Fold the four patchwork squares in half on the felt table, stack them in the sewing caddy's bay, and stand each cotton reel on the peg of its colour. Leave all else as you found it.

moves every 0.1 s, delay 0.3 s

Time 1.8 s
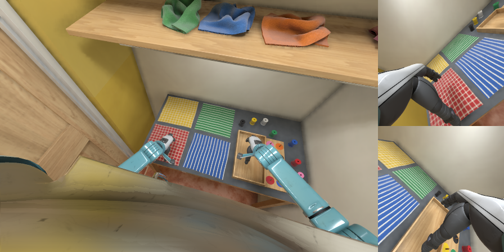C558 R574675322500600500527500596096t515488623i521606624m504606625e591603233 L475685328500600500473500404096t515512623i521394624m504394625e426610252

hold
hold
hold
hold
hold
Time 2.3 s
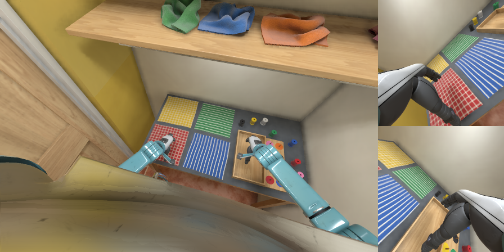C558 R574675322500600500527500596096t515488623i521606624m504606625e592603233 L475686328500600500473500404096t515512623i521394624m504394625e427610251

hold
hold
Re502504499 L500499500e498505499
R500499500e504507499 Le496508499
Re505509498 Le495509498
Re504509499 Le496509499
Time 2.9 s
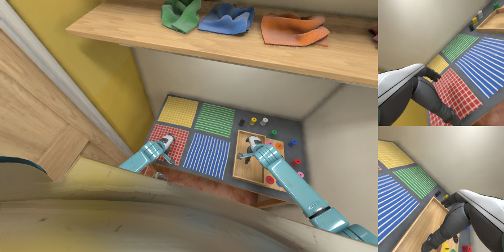C558 R574675322500600500527500596096t515488623i521606624m504606625e592603233 L475685328500600500473500404096t515512623i521394624m504394625e427610251

Re504510499 Le496511498
Re505511499 Le495513498
Re506513499 Le495514499
Re506514499 Le494515499
Re506515500 Le494516499
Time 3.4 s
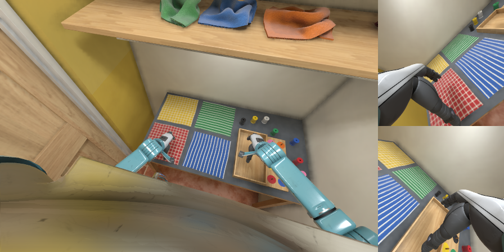C558 R574669321500600500527500596096t515488623i521606624m504606625e594602232 L475679328500600500473500404096t515512623i521394624m504394625e425609250

Re507516500 Le495518499
Re507517500 Le495519500
Re507518501 Le495520500
Re506518501 Le495520501
Re506518502 Le495520501
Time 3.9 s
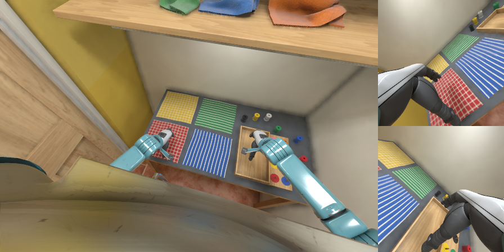C558 R574661321500600500527500596096t515488623i521606624m504606625e597601231 L475671327500600500473500404096t515512623i521394624m504394625e422609249

Re506518502 L500499500e496520502
Re506518503 Le497520502
Re505518504 Le497520503
Re505518504 Le497520504
Re505518505 Le498521504
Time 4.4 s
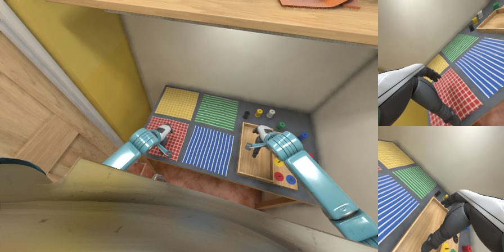C558 R573648320500600500527500596096t515488623i521606624m504606625e600598231 L475659326500600500473500404096t515512623i521394624m504394625e419607249

Re505518505 Le499521504
Re505518506 Le499521505
Re505518506 Le499521506
Re504518507 Le499521506
Re504518507 Le500521507
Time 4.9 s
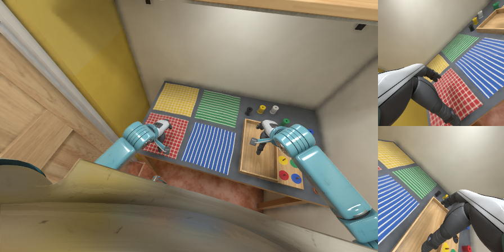C558 R573637319500600500527500596096t515488623i521606624m504606625e602596231 L475647325500600500473500404096t515512623i521394624m504394625e418606249

Re504518508 Le501521507
Re504518508 L500501500e501522508
Re504518509 Le501522509
Re503518510 Le502522510
Re503516509 Le502519509
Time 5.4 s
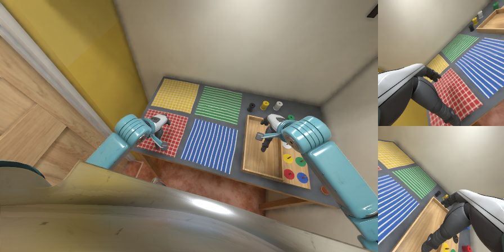C558 R572626317500600500527500596096t515488623i521606624m504606625e604594233 L474636323500600500473500404096t515512623i521394624m504394625e417606250

Re502512508 Le502515508
Re501510506 Le502512506
R500501500e501509505 L500501500e502511505
Re501508505 Le502509505
hold
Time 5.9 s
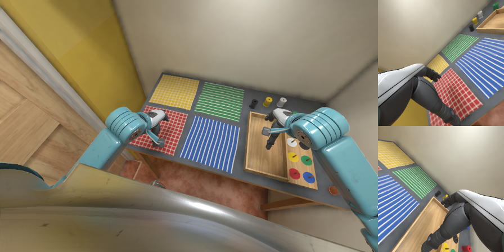C558 R572616315500600500527500596096t515488623i521606624m504606625e605593235 L474626321500600500473500404096t515512623i521394624m504394625e417606253

Re501504503 L500501500e501505502
hold
hold
hold
hold
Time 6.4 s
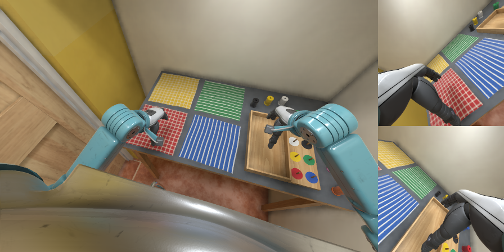C558 R572612314500600500527500596096t515488623i521606624m504606625e606593237 L473623321500600500473500404096t515512623i521394624m504394625e417607254

R499504502t500501500i500499500 L502502503t500499500i500501500
R498507505t500502501i500498501m500497500 L506505506t500498501i500502501m500503500
R497512509t500505501i500497501m500498500 L511508511t500495501i500503501m500502500
R496516513t500506501i500495501m500498500 L516512516t500494501i500505501m500502500
R494520516500501500500m500495500 L520515521500501500500m500505500
R493523519t500505500i500495500 L522517524t500495500i500505500
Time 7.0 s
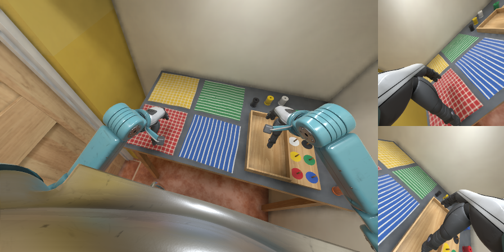C558 R571613315500600500527500596096t515489623i521604625m504606625e605593237 L474624322500600500473500404096t515511623i521396625m504394625e419607255

R493524520t500504500i500496500m500495500 L523518524t500496500i500504500m500505500
R493524519t500505500i500496500m500495500 L523518524t500495500i500504500m500505500
R493524519501501500500t500505500i500496500m500495500 L524518524500501500500t500495500i500504500m500505500
R493524519t500505500i500496500m500493500 L524517525t500495500i500504500m500507500
R493524519500501500500t500505500i500496500 L524517525501501499500t500495500i500504500e517497520
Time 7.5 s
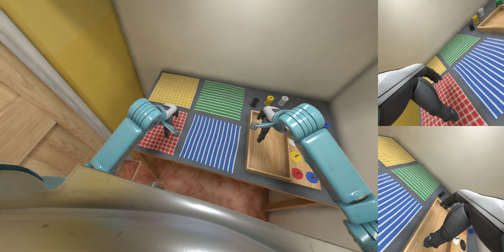C558 R568624324500600499528501596086t515497624i521597626m504600625e599596241 L485631332500600500472499404086t515503624i521403626m504400625e428609263

R493524519500501500500t500505500i500494500m500493500 L523517524501501499500t500495500i500506500m500507500e511494524
R493524519t500505500i500496500 L523518524t500495500i500504500e510492527
R493524520t500505500i500494500m500493500 L523518524t500495500i500506500m500507500e510489529
R493524520501501500500t500505500 L524518524500501500500t500495500e511486530
R493523519t500505500i500494500m500495500 L523517524t500495500i500506500m500505500e516486527
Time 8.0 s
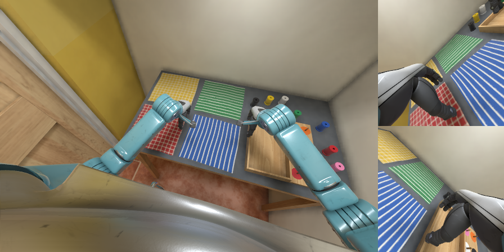C558 R565636334500600499529501596072t515504624i521591626m504591625e592598246 L497640345500600500471500404072t516496624i521409626m504409625e438608273

R494521517t500504500m500495500 L521515522t500496500m500505500e520489519
R495518515t500504500i500496500m500495500 L518513519t500496500i500504500m500505500
R496513510500501500500t500504500i500495500m500495500 L513509513t500496500i500505500m500505500
R497508506t500504500i500495500m500496500 L508506508t500496500i500505500m500504500
Rt499500500i500499500m500499500 Lt499500500i500501500m500501500
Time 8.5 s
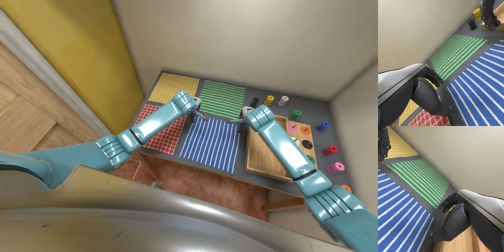C558 R561648344500600500530500595057t515511624i521583626m504583625e584598253 L509649358499600499470499405057t516489624i521417626m504417625e446601287

R500501501t500509499i500494499m500497499 L501501501t500491499i500506499m500503499
Rt500501500i500499500m500499500 Lt500499500i500501500m500501500
Rt501506500i500495500m500497500 Lt500494500i500505500m500503500
Rt500498500i500501500m500500501 Lt500502500i500499500m500500501
R499504498i500501500 L499504499i500499500
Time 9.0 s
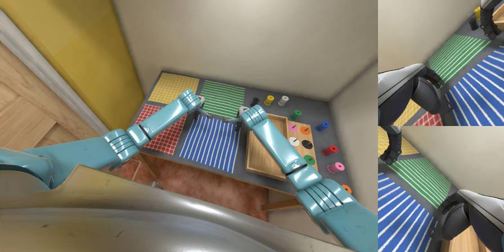C558 R560652347500600500531500595047t515516624i521578625m504578625e580597256 L513652362500600500470500405047t515484624i521422625m504422625e451599290

R497510496m500501500 L498510497m500499500
R497515496 L497515496
R498516498 L498516497
R500515500 L500514499
R500512500 L500512500
